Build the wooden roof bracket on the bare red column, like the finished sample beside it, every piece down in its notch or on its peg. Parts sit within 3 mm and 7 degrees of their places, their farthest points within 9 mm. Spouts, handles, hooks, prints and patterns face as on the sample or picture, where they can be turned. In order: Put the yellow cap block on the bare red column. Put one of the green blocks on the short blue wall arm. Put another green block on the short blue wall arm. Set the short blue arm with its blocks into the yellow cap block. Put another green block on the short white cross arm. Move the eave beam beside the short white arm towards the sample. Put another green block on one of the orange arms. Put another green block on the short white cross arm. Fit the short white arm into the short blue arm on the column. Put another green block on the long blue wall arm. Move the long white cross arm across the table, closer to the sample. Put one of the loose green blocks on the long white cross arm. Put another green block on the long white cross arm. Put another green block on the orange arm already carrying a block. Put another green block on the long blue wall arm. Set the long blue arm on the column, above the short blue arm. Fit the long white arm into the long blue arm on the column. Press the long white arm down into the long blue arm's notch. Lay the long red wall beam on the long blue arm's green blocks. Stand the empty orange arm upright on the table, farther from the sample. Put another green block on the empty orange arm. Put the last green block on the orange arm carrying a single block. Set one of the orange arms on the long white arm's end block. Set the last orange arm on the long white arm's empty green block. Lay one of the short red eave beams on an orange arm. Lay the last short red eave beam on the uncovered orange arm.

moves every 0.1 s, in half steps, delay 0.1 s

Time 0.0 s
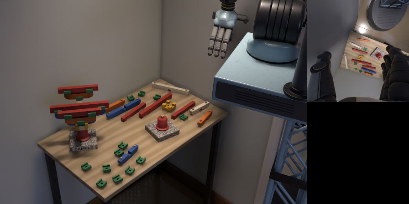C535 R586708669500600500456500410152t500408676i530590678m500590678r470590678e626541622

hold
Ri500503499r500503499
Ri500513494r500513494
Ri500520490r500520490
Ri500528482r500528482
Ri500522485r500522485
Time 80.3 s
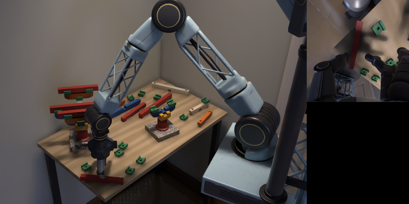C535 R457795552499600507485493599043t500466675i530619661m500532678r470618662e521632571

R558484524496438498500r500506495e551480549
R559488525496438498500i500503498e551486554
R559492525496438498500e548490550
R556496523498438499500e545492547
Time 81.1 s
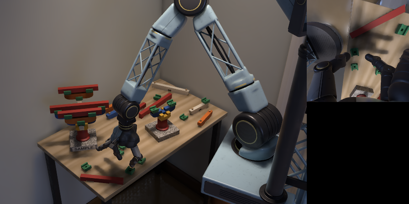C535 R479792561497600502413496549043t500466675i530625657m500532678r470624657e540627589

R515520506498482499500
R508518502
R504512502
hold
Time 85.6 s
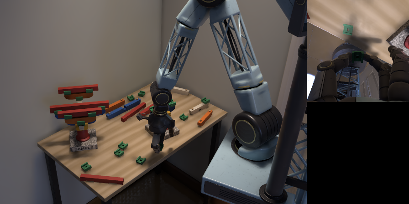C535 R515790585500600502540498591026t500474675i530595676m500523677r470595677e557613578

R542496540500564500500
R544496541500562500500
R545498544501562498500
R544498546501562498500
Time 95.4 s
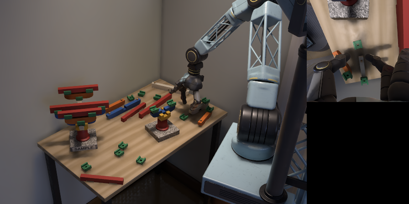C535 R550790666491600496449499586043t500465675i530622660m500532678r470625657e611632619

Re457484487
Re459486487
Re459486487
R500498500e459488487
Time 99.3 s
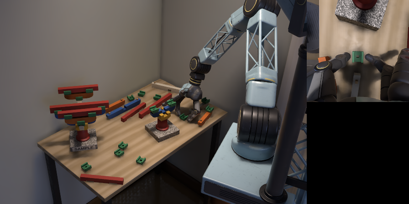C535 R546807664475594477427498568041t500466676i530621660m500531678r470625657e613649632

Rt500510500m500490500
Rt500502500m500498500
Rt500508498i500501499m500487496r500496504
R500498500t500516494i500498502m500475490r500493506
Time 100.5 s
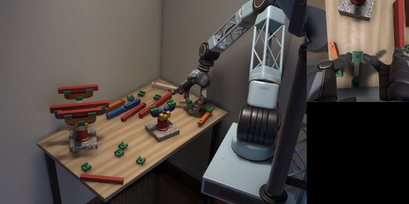C535 R557792675473594479433497575026t500473675i530608671m500523677r470605671e621642626

R505520507500502500500e510516512
R502512501i500497502
R501506498i500495503
hold
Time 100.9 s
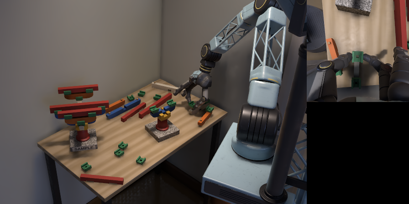C535 R558795676473594479434497575026t500473675i530605672m500523677r470600675e622644627

R500500500i500498501
Ri500499500
Ri500499500
Ri500498501
Ri500496502
hold
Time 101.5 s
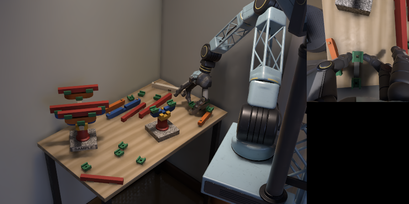C535 R558795676473594479434497575026t500473675i530601674m500523677r470600675e622644627

hold
R502502501495498504500
R504506505492498507500i500498501
R505506507494500508500
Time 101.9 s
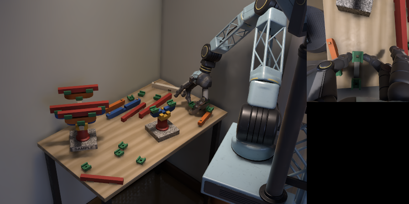C535 R558796677470593476434498575026t500473675i530598675m500523677r470600675e625647629

R503506504494500506500
R502506501
R502508501499500502500
R500508500
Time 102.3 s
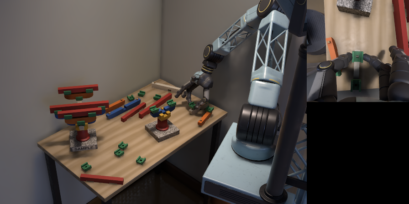C535 R558797677468591474434498575026t500473675i530597676m500523677r470600675e627650630

R500510500
R502514501
R502516501
R502514501
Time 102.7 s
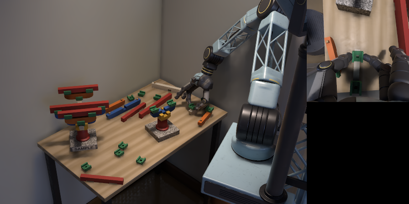C535 R559799677468591474434498575026t500473675i530597676m500523677r470600675e628651632

R500510500
R500506500
hold
R500502500
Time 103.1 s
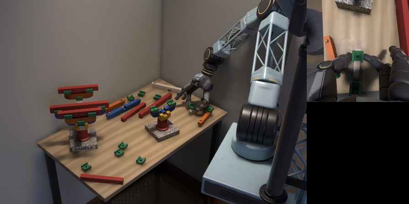C535 R559800677467591474434498575026t500473675i530597676m500523677r470600675e628652632

R500498500
hold
hold
hold
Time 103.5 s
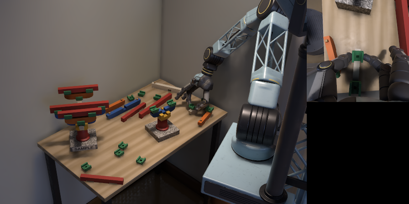C535 R559800677468591474434498575026t500473675i530597676m500523677r470600675e628652632

hold
hold
R498494499
R498490499
R500484500502500496500
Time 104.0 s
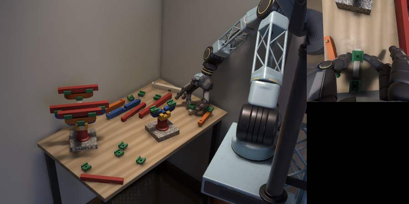C535 R558799677468591474434498575026t500473675i530597676m500523677r470600675e627651631

R502482501506500492500
R504482502515502485500
R505486503519504481500
R504488502521504477500
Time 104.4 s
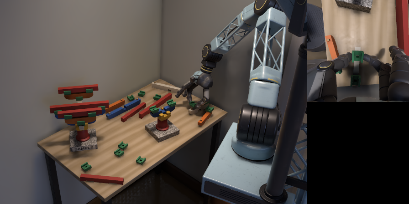C535 R560796678476596483435497576026t500473675i530597676m500523677r470600675e620642627

R504492502522504475500
R504494502521502477500
R504494502517502482500
R504496502512502486500
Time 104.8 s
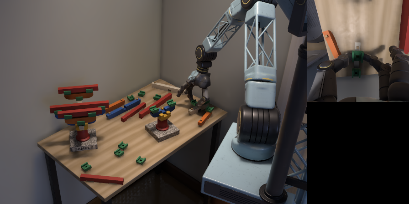C535 R561794679490600497436496577026t500473675i530597676m500523677r470600675e604633621

R501496503509500491500
R500498500505500496500
hold
hold
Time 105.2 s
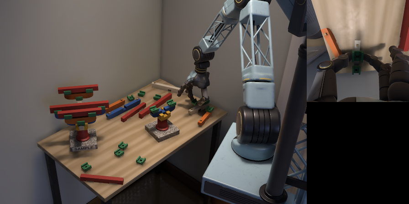C535 R561794679494600501436495577026t500473675i530597676m500523677r470600675e599631619

hold
R500500500
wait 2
R490504493501500498500
R481508485
R478508482501500498500
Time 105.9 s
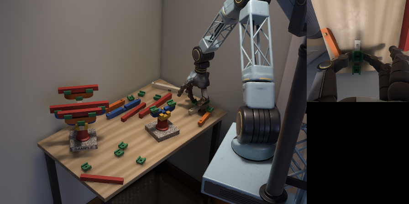C535 R560795678495600502436496577026t500473675i530597676m500523677r470600675e597631619

R483506484501500498500
R488508489501500498500
R489508492
R494508494
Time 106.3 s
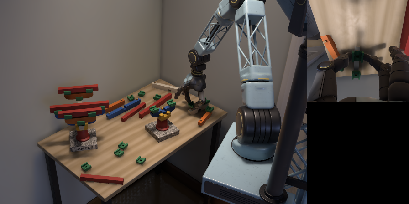C535 R556796676496600502436496577026t500473675i530597676m500523677r470600675e593631618

R499508497
R500510500
R500512500
R502514501
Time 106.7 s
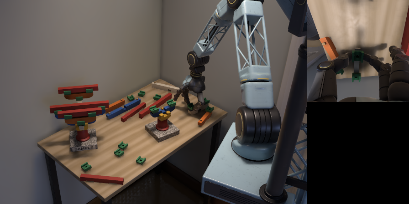C535 R556798675496600502436496577026t500473675i530597676m500523677r470600675e592633620

R502514501
R501512503
R501510503
R504508502503500499500
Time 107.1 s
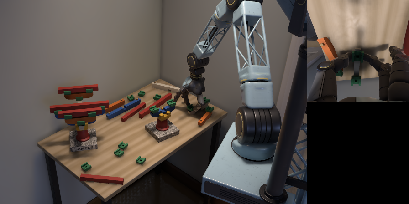C535 R556800675496600502436496577026t500473675i530597676m500523677r470600675e592634621

hold
R500502500
R500500500
R500500500
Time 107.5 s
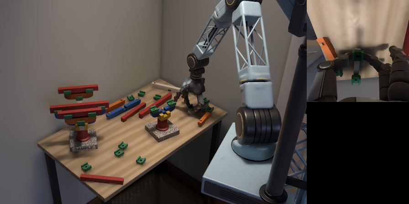C535 R556800675496600503436495577026t500473675i530597676m500523677r470600675e591633620

hold
R500500500
hold
hold
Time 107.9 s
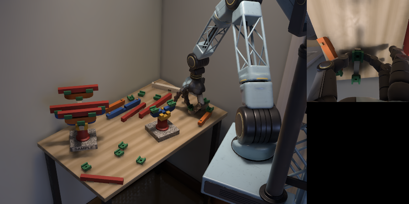C535 R556800675496600503436495577026t500473675i530597676m500523677r470600675e591633620

hold
R499498502t500511497m500484495
Rt500501500m500499500e511502501
R499498502t500499500m500501500
hold
Rt500499499m500500499
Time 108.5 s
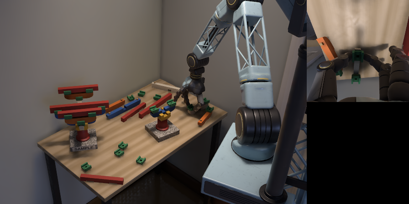C535 R556800676496600503436495577030t500472676i530597676m500525678r470600675e592633620

R500498500
R500486500t500495500i500502499m500504500r500502499
R502472501500498500500t500490500i500514492m500510500r500513492
R504468502500488500500t500487501i500517490m500514501r500519488
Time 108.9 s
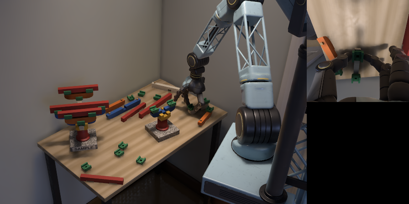C535 R556798676496600503436495577035t500469675i530598675m500527677r470600674e593632619

R507474504498474499500t500487501i500516490m500513501r500518488
R511478508498458499500t500487500i500514490m500512500r500511491
R512482511498444499500t500488500i500511491m500511500r500508493
R515486510498438499500t500487500i500508493m500512500r500505496
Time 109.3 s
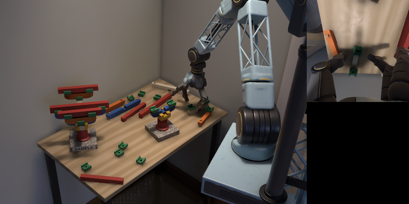C535 R558792677497600502420496559064t500455676i530618663m500543678r470618663e600631618

R515488510498436499500t500487500i500504496m500512500r500507494
R514490512499436497500t500487500i500505496m500512500
R514492512501436498500t500487500m500512500
R512494511500436500500t500488500m500512500
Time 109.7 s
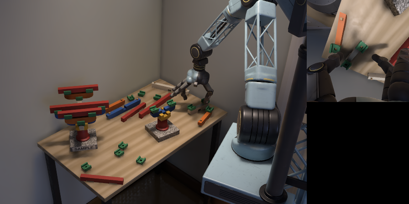C535 R561790679498600500401498515093t500441676i530622659m500557678r470624658e609633619

R513494509500436500500t500487500i500501499m500512500
R513494509501434498500t500489500m500512500e542516511
R511498508501436498500t500488500m500511500
R511502508501442498500t500488500m500511500
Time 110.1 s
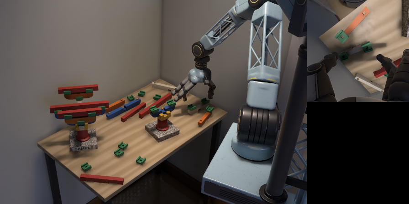C535 R564788681499600500406499467121t500427676i530625657m500571679r470624657e618636621

R510506507500450500500m500509499
R504514505500466500500t500493500
R504520502500482500500t500495500
R502518501500492500500t500498500m500501500
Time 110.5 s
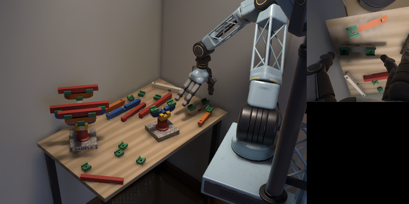C535 R565791683499600499421499439141t500417676i530625657m500581678r470625657e622640624

R500510500
R500506500
hold
hold
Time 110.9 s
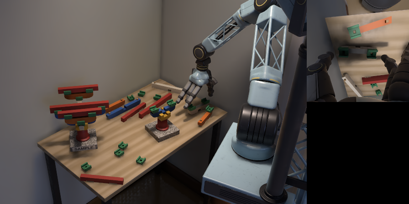C535 R566793683499600499422499437143t500415676i530625657m500582678r470625657e622641625

hold
R500498500
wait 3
R500516500503500499500
R499530502
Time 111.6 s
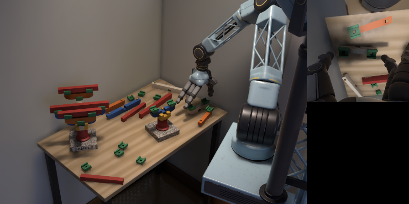C535 R566793683499600500422499437143t500415676i530625657m500582678r470625657e621641625

R499542502
R501544503500502500500
R498536499
R500524500
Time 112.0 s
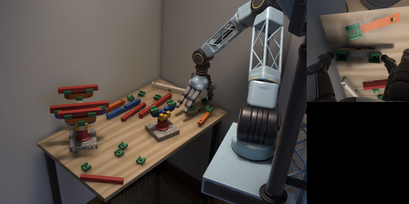C535 R565802683500600500422500438143t500415676i530625657m500582678r470625657e619646629

R500510500
R500504500
hold
hold
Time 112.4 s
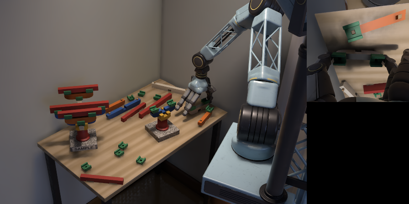C535 R565804683500600500422500438143t500415676i530625657m500582678r470625657e618646630

Rt500503500m500498500
R500502500t500506500m500494500
Rt500509500m500491500
Rt500510500m500495500
Rt500503501i500498502m500492502r500499501
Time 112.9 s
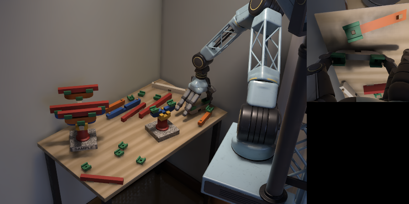C535 R565805684500600500422500438130t500422676i530625657m500576678r470625657e618647630

R498496499t500511503i500495504m500477503r500496503
R499486497t500519503i500493506m500462502r500492507
R498470495500502500500t500523503i500493506m500463501r500492507e507484486
R491452484500512500500t500527502i500492506m500462500r500492506e502466471
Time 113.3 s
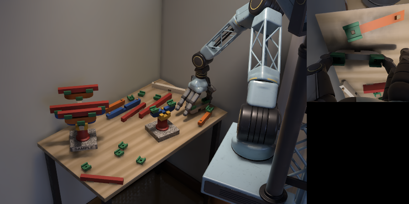C535 R565802683500600500421500438127t500422677i530619662m500573679r470618663e619645629

R482438470500526500500i500492506r500492506e487450459
R472430458500540500500i500492506r500492505
R469428452500550500500t500525502i500492505m500461500r500492505
R465430450498556499500r500493504
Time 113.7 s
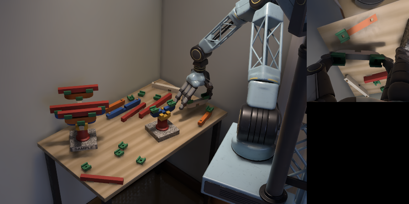C535 R560787675500600501408500462127t500423677i530609669m500573679r470608670e614632618

R462432448498558499500i500497502r500492504
R460436447498558499500i500495502r500493504
R457438445499556502500i500495503r500493503
R452440445499556502500i500497502r500494503
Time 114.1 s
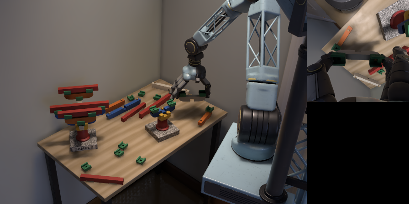C535 R551774664500600501400500504126t500424677i530602673m500573679r470600674e604619604

R451440447498556499500i500496502e465458438
R447444447498556499500i500498501r500497501
R445448446499556502500
R440454446499556502500i500499500
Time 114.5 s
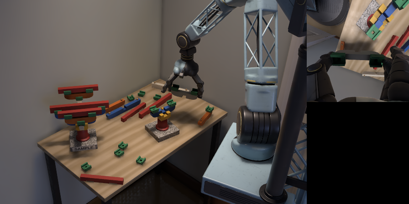C535 R540762652500600501411499545127t500423676i530600675m500573679r470595676e596610590

R436462446498556499500
R428476448498554499500
R424490451500550500500i500497501
R431516459499538502500
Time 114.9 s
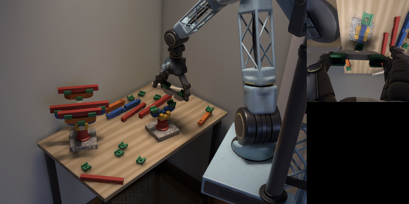C535 R525756641500600501436499577127t500423676i530598675m500573679r470595676e586607582

R443540470499522502500
R465550484
R483544493500502500500e482520534
R495528497
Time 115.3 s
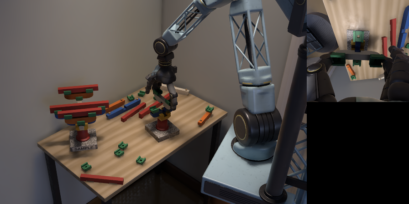C535 R517765636500600500444500583127t500423676i530596676m500573679r470595676e579611587

R500516500
R500506500
hold
hold
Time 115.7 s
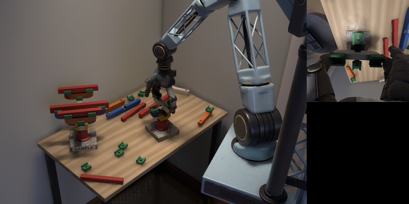C535 R517767636500600500444500583127t500423676i530596676m500573679r470595676e578612589

hold
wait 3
R501504498
R501510498
R501514498
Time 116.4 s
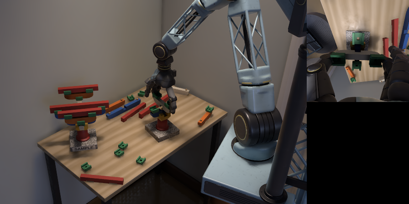C535 R517768636500600501444499583127t500423676i530596676m500573679r470595676e578612589

R502516501
R502516501
R500516500
R498516499
